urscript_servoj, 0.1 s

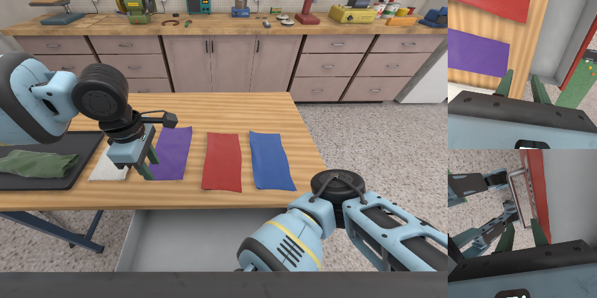R joints 83 4 -109 135 53 -99 45, 151 -9 823, 5 0 -100, 100 -1 5, 35. L joints 122 47 -96 119 97 -84 -19, 420 180 1000, 0 -6 -100, -100 1 0, 38. Torso joints 445. Base. Head 0 49. Camera 170 0 1355, 66 0 -75, 0 -100 0
servoj([1.4413, 0.0672, -1.8977, 2.3626, 0.9300, -1.7365, 0.7777]) # right
rq_move(175) # right
servoj([2.1235, 0.8195, -1.6818, 2.0853, 1.6956, -1.4722, -0.3261]) # left
rq_move(167) # left
set_torso([0.445])
set_base([0.000, 0.000, 0.0000])
set_head([-0.0012, 0.8492])

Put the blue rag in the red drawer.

servoj([1.5286, 0.1223, -1.8284, 2.4101, 1.0579, -1.7064, 0.7441]) # right
rq_move(172) # right
servoj([2.1203, 0.8182, -1.6839, 2.0834, 1.6938, -1.4703, -0.3268]) # left
set_torso([0.446])
set_base([0.000, 0.000, 0.0001])
